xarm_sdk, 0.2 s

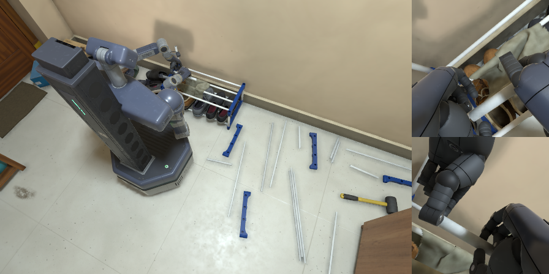R 536 20 332, 43 2 -90, 90 -1 43, 2, tips 17 34 105, 19 58 107, 6 45 62, -10 43 56, -22 42 51. L 529 96 336, -43 -10 -90, -90 10 42, 24, tips 17 -19 107, 16 -74 108, 7 -43 73, -10 -40 65, -21 -38 58. Base. Camera -406 -697 1586, 40 26 -88, 46 -89 -5
right.set_servo_cartesian([535.6, 20.0, 332.0, 154.4, -1.5, 89.9])
right.set_gripper_position(19)
right.move_thumb(17.3, 34.2, 105.4)
right.move_index(18.7, 57.7, 107.5)
right.move_middle(6.2, 45.1, 62.5)
right.move_ring(-10.0, 43.1, 55.7)
right.move_little(-22.0, 42.0, 50.6)
left.set_servo_cartesian([529.3, 95.7, 335.8, 154.9, -7.8, -92.9])
left.set_gripper_position(214)
left.move_thumb(16.8, -19.5, 106.6)
left.move_index(16.4, -74.3, 107.6)
left.move_middle(6.6, -43.1, 73.5)
left.move_ring(-9.9, -40.2, 64.6)
left.move_little(-21.3, -38.5, 57.6)
base.move(0.0, 0.0, 0.0)

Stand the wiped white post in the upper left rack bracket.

right.set_servo_cartesian([535.5, 20.0, 332.0, 154.4, -1.5, 89.9])
right.set_gripper_position(0)
right.move_thumb(19.9, 52.3, 95.2)
right.move_index(22.6, 38.4, 95.0)
right.move_middle(6.2, 44.6, 63.1)
right.move_ring(-10.3, 42.5, 55.9)
right.move_little(-21.6, 42.0, 50.5)
left.set_servo_cartesian([535.7, 112.7, 350.3, 154.9, -7.8, -92.8])
left.set_gripper_position(213)
left.move_thumb(16.3, -19.4, 106.6)
left.move_index(15.9, -74.7, 107.5)
left.move_middle(6.6, -43.1, 74.4)
left.move_ring(-9.9, -40.2, 65.8)
left.move_little(-20.5, -38.7, 59.3)
base.move(0.1, 0.0, 0.0)
